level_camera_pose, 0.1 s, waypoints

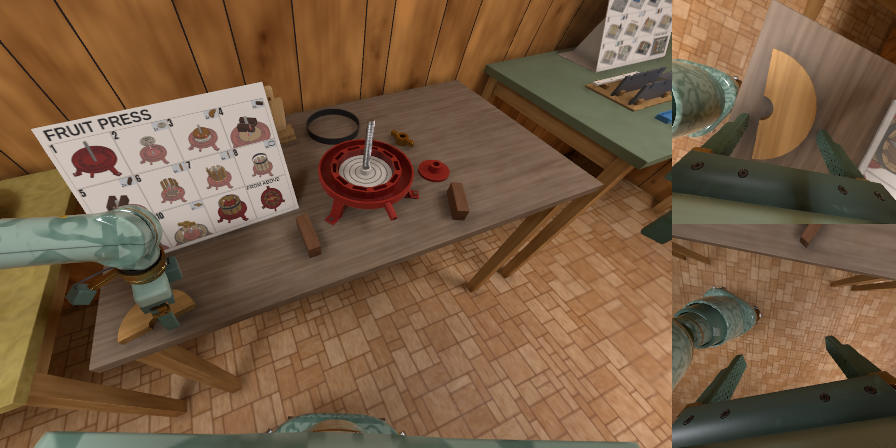R 375 222 203, -1 100 1, 72 0 69, 110. L -340 525 205, -17 98 -9, -53 -1 85, 94. Base. Camera 546, 0 80 61, 100 0 0
R594555301499600501572500569110 L415631301483598491447499585094 B500500500

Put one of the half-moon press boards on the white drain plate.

R594555301499600501572500570110 L415631301484598491447499585094
